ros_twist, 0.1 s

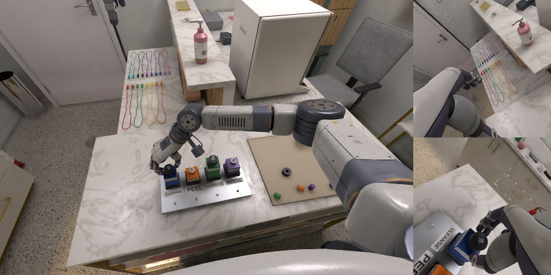R 467 49 125, 0 0 -100, -18 98 -1, 39, tips 15 20 125, 24 73 125, 7 74 125, -10 40 65, -22 40 58. L 620 80 560, 0 0 -100, -100 0 0, 96, tips 15 12 123, 21 -106 124, 4 -106 125, -13 -107 122, -28 -104 102. Base. Camera 125 -16 688, 62 -13 -77, -20 -98 0

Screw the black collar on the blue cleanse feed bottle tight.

right_twist: {linear: {x: -0.007, y: 0.003, z: -0.002}, angular: {x: 0.00, y: -0.01, z: 2.03}}
right_gripper: {position: 0.039}
right_thumb: {thumb_x: 0.000, thumb_y: 0.000, thumb_z: 0.000}
right_index: {index_x: 0.000, index_y: 0.000, index_z: 0.000}
right_middle: {middle_x: 0.000, middle_y: 0.000, middle_z: 0.000}
right_ring: {ring_x: 0.000, ring_y: 0.000, ring_z: 0.000}
right_little: {little_x: 0.006, little_y: -0.005, little_z: 0.012}
left_twist: {linear: {x: 0.000, y: 0.000, z: 0.000}, angular: {x: 0.00, y: 0.00, z: 0.00}}
left_gripper: {position: 0.096}
left_thumb: {thumb_x: 0.000, thumb_y: 0.000, thumb_z: 0.000}
left_index: {index_x: 0.000, index_y: 0.000, index_z: 0.000}
left_middle: {middle_x: 0.000, middle_y: 0.000, middle_z: 0.000}
left_ring: {ring_x: 0.000, ring_y: 0.000, ring_z: 0.000}
left_little: {little_x: 0.000, little_y: 0.000, little_z: 0.000}
cmd_vel: {linear: {x: 0.000, y: 0.000}, angular: {z: 0.00}}
